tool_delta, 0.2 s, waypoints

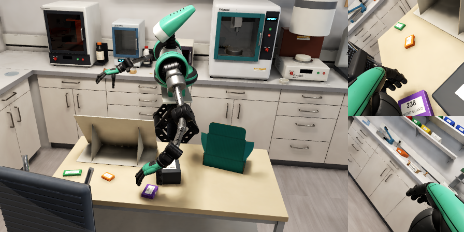R -462 774 2022, -38 91 -15, -85 -41 -33, 96, tips 15 -13 123, 21 105 124, 4 106 126, -13 107 122, -28 103 103. L -84 921 1145, -1 100 0, 99 1 -12, 82, tips 15 1 124, 21 -95 125, 4 -96 125, -12 -96 121, -28 -96 106. Base. Camera 1818, 1 45 89, 100 -3 0

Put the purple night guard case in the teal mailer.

R499499501501500500500t500500499i500500500m500500500r500500500l500502499 L501499528500500501499t500500500i500500500m500500500r500500500l500499500 B500500500
